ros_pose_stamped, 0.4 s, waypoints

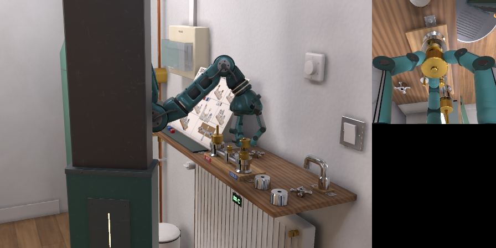R 103 -359 1067, 0 0 -100, 18 98 0, 33, tips 0 -23 152, 21 12 151, -23 13 152. Base. Camera -1248 -334 1458, 96 11 -24, 12 -99 0
pose: {position: {x: 0.1035, y: -0.3588, z: 1.0675}, orientation: {x: -0.090, y: -0.996, z: 0.000, w: 0.000}}
gripper: {position: 0.0328}
thumb: {thumb_x: 0.0000, thumb_y: -0.0232, thumb_z: 0.1519}
index: {index_x: 0.0214, index_y: 0.0124, index_z: 0.1511}
middle: {middle_x: -0.0227, middle_y: 0.0131, middle_z: 0.1516}
base: {forward: 0.0000, left: 0.0000, turn_left: 0.000}

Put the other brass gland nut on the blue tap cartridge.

pose: {position: {x: 0.1034, y: -0.3591, z: 1.0562}, orientation: {x: -0.090, y: -0.996, z: 0.001, w: -0.002}}
gripper: {position: 0.0183}
thumb: {thumb_x: -0.0010, thumb_y: 0.0028, thumb_z: 0.1388}
index: {index_x: -0.0077, index_y: -0.0037, index_z: 0.1330}
middle: {middle_x: 0.0083, middle_y: -0.0079, middle_z: 0.1306}
base: {forward: 0.0002, left: 0.0000, turn_left: 0.000}
